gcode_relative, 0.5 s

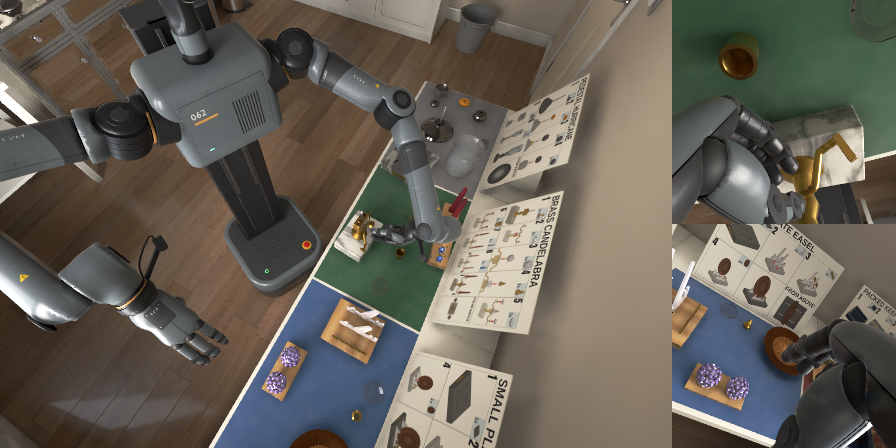R 503 -299 323, 0 0 -100, 97 26 0, 96, tips 17 -13 122, 29 106 123, 6 107 125, -18 107 121. L 482 215 88, -77 -62 -15, 2 -27 96, 16, tips 17 -30 123, 25 -63 124, 6 -63 125, -13 -40 67. Base. Camera 756 -137 996, -37 26 -89, 59 81 0

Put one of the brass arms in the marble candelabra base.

T2 G91 G1 X-9.6 Y-7.0 Z-1.4 A0.0 B0.0 C0.0 S16.4
